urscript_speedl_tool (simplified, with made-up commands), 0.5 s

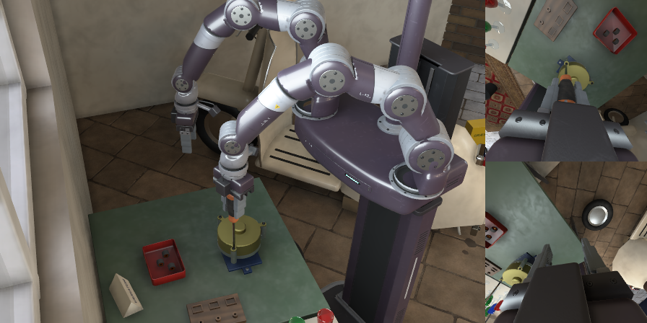R -160 1045 1368, 0 100 0, 12 0 99, 60. L -20 998 1030, 0 100 0, -72 0 70, 30. Base. Camera 1246, 0 63 77, 100 0 0

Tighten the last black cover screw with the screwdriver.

right: speedl(in_tool([0.000, 0.000, 0.000, 0.00, 0.00, 0.00]), a=5)
right: rq_move(93)
left: speedl(in_tool([0.001, 0.001, 0.000, 0.01, 0.01, -1.80]), a=5)
left: rq_move(200)
set_base([0.000, 0.000, 0.000])
